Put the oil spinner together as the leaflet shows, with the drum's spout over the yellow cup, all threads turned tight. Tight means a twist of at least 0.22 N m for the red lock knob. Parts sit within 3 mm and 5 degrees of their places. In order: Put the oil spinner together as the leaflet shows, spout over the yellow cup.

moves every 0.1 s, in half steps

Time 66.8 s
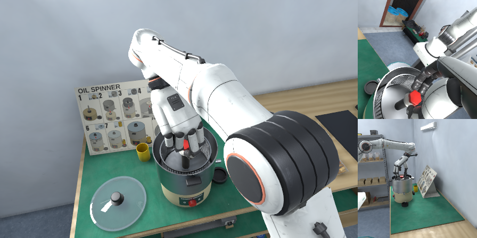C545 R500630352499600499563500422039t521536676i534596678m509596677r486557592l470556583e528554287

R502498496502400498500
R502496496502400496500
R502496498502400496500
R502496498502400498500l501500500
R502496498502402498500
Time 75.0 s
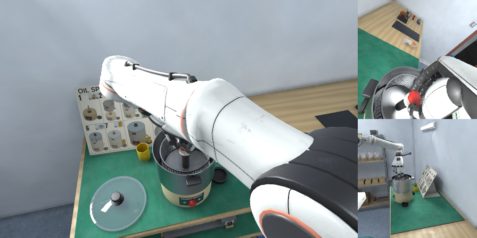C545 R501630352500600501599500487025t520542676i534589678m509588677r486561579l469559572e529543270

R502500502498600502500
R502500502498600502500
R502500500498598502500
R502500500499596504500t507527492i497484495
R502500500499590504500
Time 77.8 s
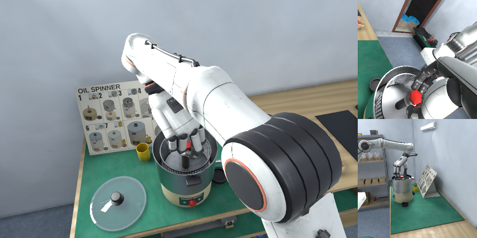C545 R500631352498600499575501434039t521536676i534596678m509597678r486558592l469555584e527552283

R504496499502392498500r500499502
R502496498502392498500
R501496496502394498500
R502496498504394499500
R502496498504394499500
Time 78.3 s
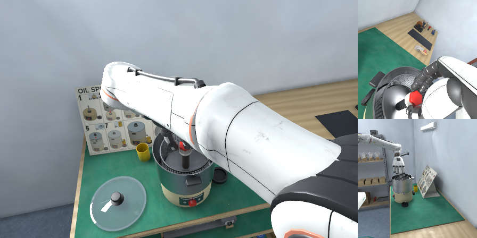C545 R501631353500600498595501530039t521536676i534596678m509597678r486557594l469555584e534538261

R501494496504398501500
R501496496502400500500
R502496496502404500500
R502496496504414502500
R502494496503424504500
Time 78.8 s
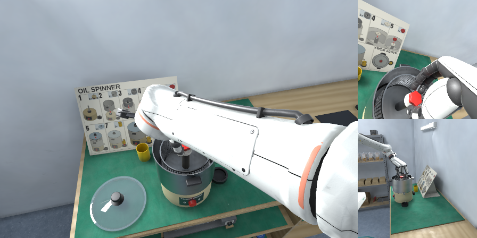C545 R500631352502600498533501594039t521536676i534596678m509597678r486557594l469555584e551530242

R502496496501432504500
R504498499502442502500
R504498501504452502500
R502496500501460504500
R502496498501464504500
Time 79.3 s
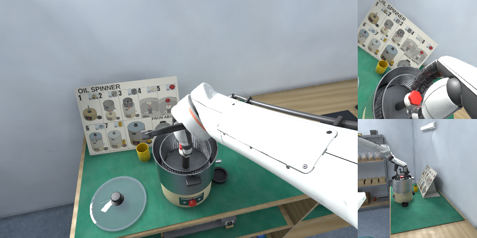C545 R500631352502600499480501598039t521536676i534596678m509597678r486557594l469555584e557530235

R504496499502464502500
R504498499500464502500
R502498500500464502500
R502498500500464502500
R502498500500464502500
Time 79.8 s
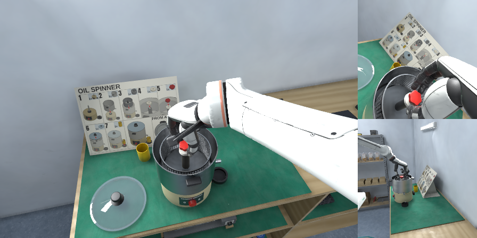C545 R501630352502600500448501585039t521536676i534596678m509597678r486557594l469555584e557530236

R502498500499464504500
R502498500499464504500
R502498500500460502500
R502498500500452502500
R502496500498446502500
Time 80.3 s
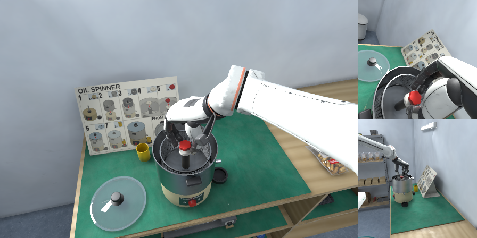C545 R501630352502600501419501558039t521536676i534596678m509597678r486557594l469555584e555530242

R502498500498442502500
R502498498498434502500
R502500498498422502500
R502500500498412500500
R502500502496406499500
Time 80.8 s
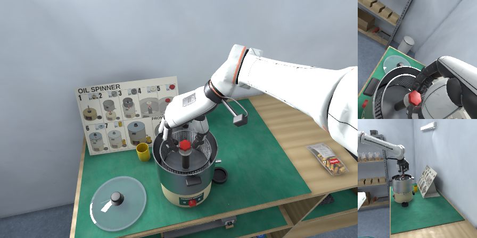C545 R501630352501600503400501493039t521536676i534596678m509597678r486557594l469555584e552534261

R502498500496404499500
R502500500496420499500
R500500498494444499500
R500500498494470497500
hold
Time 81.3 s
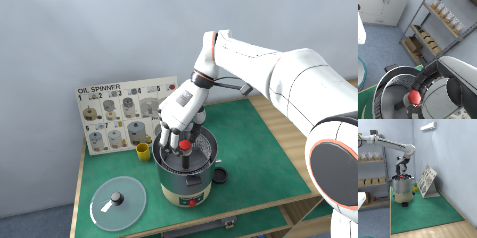C545 R500630352499600501424500435039t521536676i534596678m509597678r486557594l469555584e547543279

R502498498498500500500
hold
hold
Rt500502500i500496500m500498500
Rt500505500i500494500m500495500
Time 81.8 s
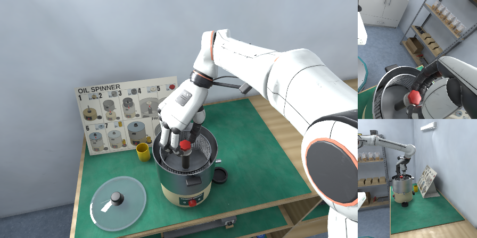C545 R500630352500600500424500435036t522537676i534594678m509596678r486557594l469555584e547544279

Ri500494500
Rt500504500i500494500m500495500
Rt500499500i500499499m500495500
Ri499500499m500495500
Rm500499500
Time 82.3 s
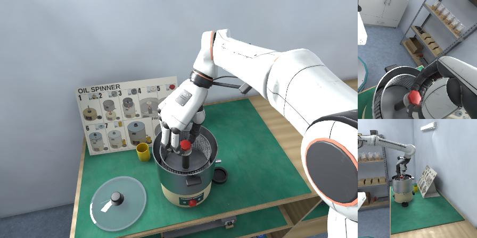C545 R500630352500600500424500435030t522539677i534592678m509589678r486557594l469555584e546544279

Rt501511498i499493499m500496498r500500498l501500499
Rt501519496i499489498m500493497r500500496l501501496
Rt501517496r500500496
R502498498500504500500t501518495i498489497m499492497r500500496l501501496
R502498496500522500500t501519494i498488496m499491496r500500496l501501497
R502498496500546500500t502520494r500500496l501501497
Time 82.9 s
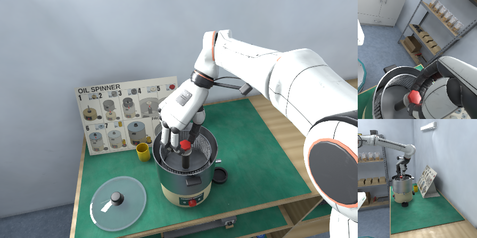C545 R500630352500600500420500440026t521542676i534590678m509589677r486557588l470557579e547543278

R502498498502572500500t503522494i498487496m500490496r499501496l500501497
R502498498502590500500t504526492i498486496m500489496r499501496l500501497
R502498496502596500500r500501496l500501497
R502498496504592502500r500501496l500501497
R502498496506582503500
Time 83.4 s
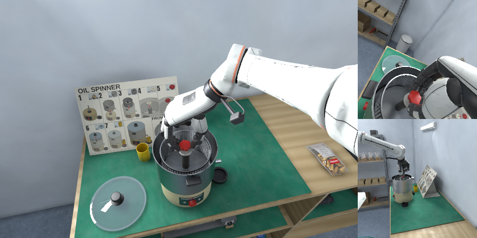C545 R501630352501600499401501516025t521541676i534589678m509588677r486559581l469559574e553533257

R501498496504570501500r499502498
R501498496504560501500
R501498496504556501500
R501498496502550500500
R498498498502542498500
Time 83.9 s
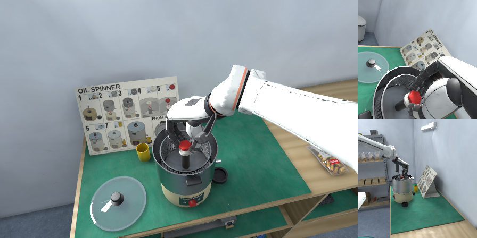C545 R501630352500600499426501567025t520542676i534589678m509588677r485560580l469559573e556530241

R500498498502538498500t506526492i497486495r500501499
R500498498502538498500
R500500498502538498500
R498498498500538500500
R498498498500536500500
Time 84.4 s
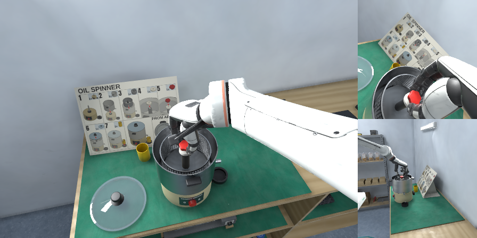C545 R501630352500600499455501589025t521541676i534589678m509588677r486561579l469559573e557530235

R498500498500536498500
R498498498502538498500
R500498498502538498500
R500498500500538500500
R498500500500542500500
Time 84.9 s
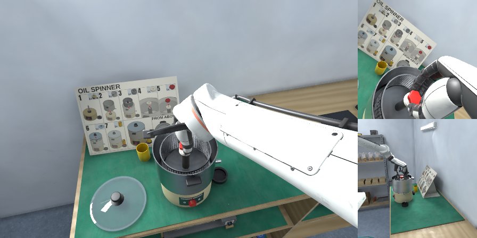C545 R501630352500600499490501599025t521541676i534589678m509588677r486561579l469559573e557529235

R498500500500552498500
R498498500500562498500
R498498500500570498500
R498498502500582498500
R498498502498592498500
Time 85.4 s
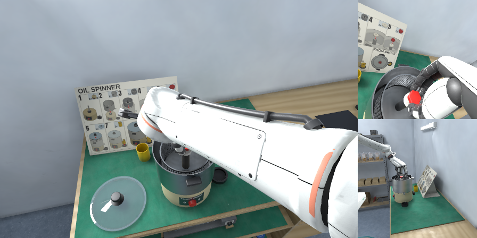C545 R501630352499600500550500587025t521541676i534589678m509588677r486561579l469559573e549531244

R498498502498598500500
R500498502498602500500
R500498502498604498500
R500498502498606498500
R500500502498606500500
